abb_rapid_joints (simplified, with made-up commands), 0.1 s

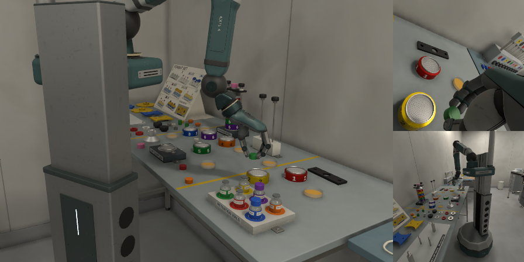R joints 74 52 135 -46 0, 184 -389 104, 2 -4 -100, 26 -96 4, 18, tips 15 31 124, 24 64 125, 6 64 125. Torso joints 848. Base. Camera -742 -731 444, 83 48 -27, 51 -86 1
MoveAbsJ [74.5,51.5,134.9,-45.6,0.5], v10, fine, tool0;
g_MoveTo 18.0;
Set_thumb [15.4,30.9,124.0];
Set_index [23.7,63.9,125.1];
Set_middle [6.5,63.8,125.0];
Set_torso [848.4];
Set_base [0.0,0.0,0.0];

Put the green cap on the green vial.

MoveAbsJ [82.9,51.5,138.1,-48.4,0.0], v400, fine, tool0;
g_MoveTo 3.0;
Set_thumb [16.2,40.3,121.5];
Set_index [22.8,58.5,123.5];
Set_middle [6.4,59.1,123.2];
Set_base [0.1,0.0,0.0];
